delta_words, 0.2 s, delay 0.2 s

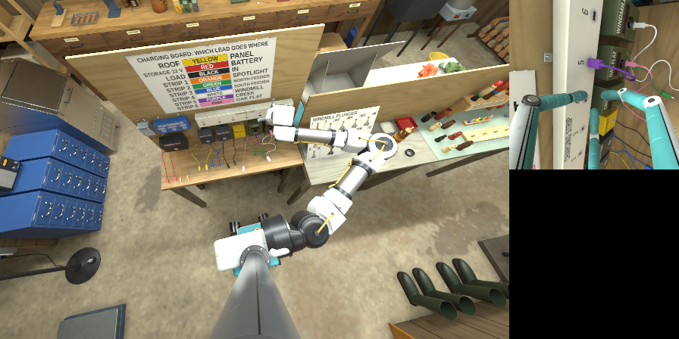R 64 770 626, -16 78 60, -25 56 -79, 25, tips 0 -19 200, 16 10 200, -16 10 199. Base. Camera 1049, 0 93 38, 100 0 0

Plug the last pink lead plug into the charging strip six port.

R left 86 down 22 near 61 tipnear 26 cw 42 tipleft 23 close 1t500500500i500500500m500500500 B500500500
